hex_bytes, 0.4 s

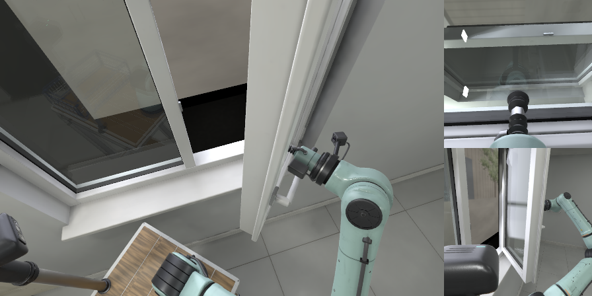R 101 437 307, -77 3 64, 15 98 14, 40. Camera 1987, -4 83 56, 100 5 0

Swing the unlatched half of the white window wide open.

7327EE558686AD2826000
